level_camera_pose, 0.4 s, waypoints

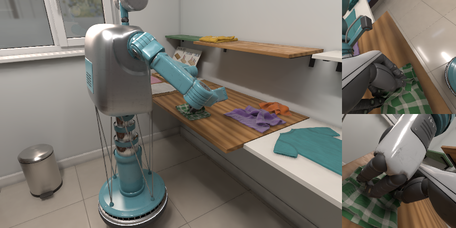R 171 502 1212, -15 90 40, -30 -43 85, 0, tips 16 44 124, 22 52 126, 4 46 124. L 109 504 1158, -22 94 26, -60 -34 73, 0, tips 13 -39 124, 21 -47 125, 3 -49 126. Base. Camera 1328, -1 41 91, 100 2 0
R543626553485590540470457585000t500500500i500500500m500500500 L527626539478594526440466573000t500500500i500500500m500500500 B500500500

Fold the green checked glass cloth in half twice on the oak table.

R544626551487592536469462587029t499479500i498517499m501524501 L528626538481595523439470573028t502515499i500477501m502481499
